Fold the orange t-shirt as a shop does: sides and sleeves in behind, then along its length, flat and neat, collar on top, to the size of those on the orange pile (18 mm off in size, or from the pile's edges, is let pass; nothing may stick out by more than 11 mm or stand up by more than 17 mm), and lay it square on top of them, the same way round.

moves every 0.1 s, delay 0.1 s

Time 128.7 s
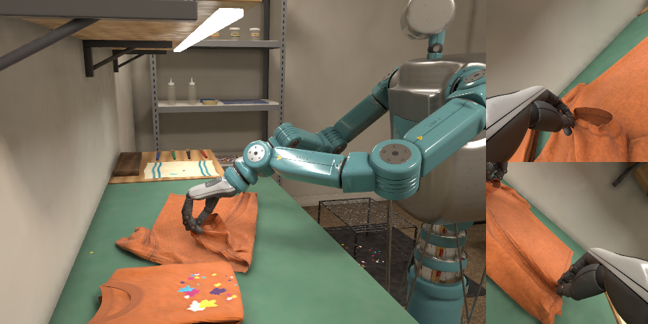C514 R503599546476597500403476501000t515539625i522551626m504545623e587572600 L477596462476597498597524509000t516449623i520435625m505461621e578553433

hold
hold
L501496500500501500500
L503492499
L505489498500501499500
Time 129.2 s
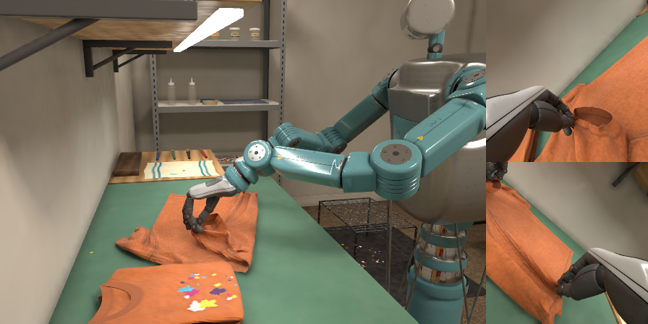C514 R503599546476597500403476501000t515539625i522551626m504545623e587572600 L477595462476597498597524509000t516449623i520435625m505461621e578553432

L507489499
L508488499
L509488498500501499500
L510487498
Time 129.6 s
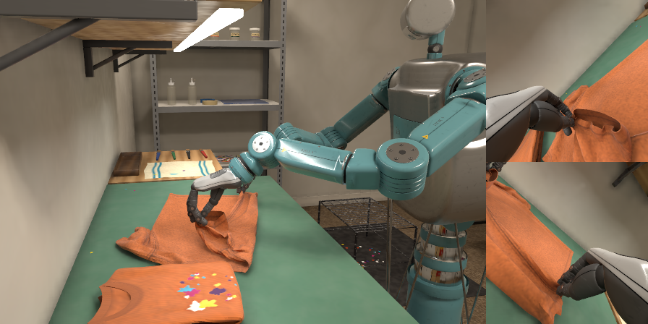C514 R503599546476597500403476501000t515539625i522551626m504545623e587572600 L480590461477597498597523508000t516449623i520435625m505461621e579552429

L511487498500501499500
L513488498500501498500
L514489497
L516490497500501499500
